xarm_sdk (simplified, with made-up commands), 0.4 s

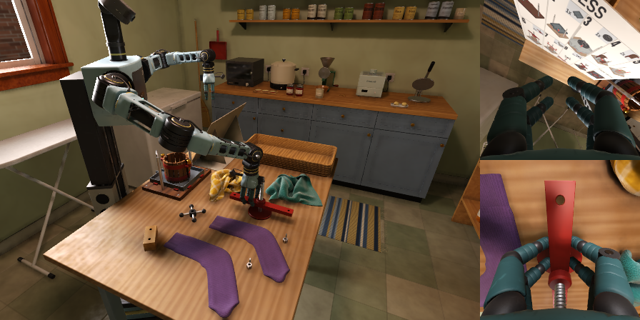R 545 -272 52, 0 0 -100, 50 87 0, 22, tips 18 -19 130, 19 19 130, -19 19 131, -19 -20 130. L 409 366 328, 0 0 -100, -4 -100 0, 20, tips 18 18 131, 19 -18 131, -19 -18 131, -19 18 131. Base. Camera 392 -1175 725, 11 88 -47, 99 -12 0
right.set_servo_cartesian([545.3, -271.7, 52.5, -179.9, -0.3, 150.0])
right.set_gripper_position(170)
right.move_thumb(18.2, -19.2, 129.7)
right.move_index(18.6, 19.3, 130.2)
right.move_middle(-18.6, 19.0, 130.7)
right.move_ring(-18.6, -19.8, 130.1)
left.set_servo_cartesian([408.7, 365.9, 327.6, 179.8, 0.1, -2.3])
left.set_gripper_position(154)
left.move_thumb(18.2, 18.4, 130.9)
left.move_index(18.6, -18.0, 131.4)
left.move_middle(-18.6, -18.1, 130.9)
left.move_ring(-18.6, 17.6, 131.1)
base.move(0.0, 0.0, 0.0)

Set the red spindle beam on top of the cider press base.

right.set_servo_cartesian([538.3, -262.8, 146.0, -179.9, -0.4, 142.2])
right.set_gripper_position(58)
right.move_thumb(18.3, 17.9, 106.3)
right.move_index(18.6, -30.5, 86.9)
right.move_middle(-18.6, -31.8, 86.0)
right.move_ring(-18.6, 29.5, 87.8)
left.set_servo_cartesian([407.6, 365.8, 328.1, 179.8, 0.0, -2.3])
left.set_gripper_position(157)
left.move_thumb(18.3, 18.0, 131.7)
left.move_index(18.6, -18.4, 131.5)
left.move_middle(-18.6, -18.1, 131.4)
left.move_ring(-18.6, 18.0, 131.5)
base.move(0.1, 0.0, 0.0)
